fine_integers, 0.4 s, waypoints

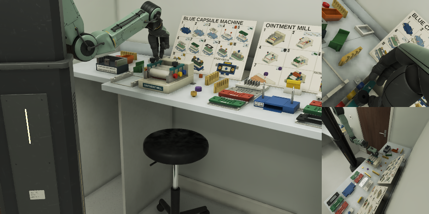R 511 -419 131, 10 -3 -99, 93 -35 11, 29, tips 13 36 147, 31 84 150, 8 84 150, -14 49 80. Base. Camera -1243 -312 533, 93 -7 -35, -7 -100 -1
51070,-41920,13100,25138,17337,982,2909,1339,3570,14681,3106,8397,15044,848,8381,15012,-1361,4874,7962,0,0,0

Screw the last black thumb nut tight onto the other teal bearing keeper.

49939,-39701,13177,23774,18337,1677,4214,1825,2245,14888,3104,8401,15042,846,8440,15020,-1366,4915,7904,11,0,7
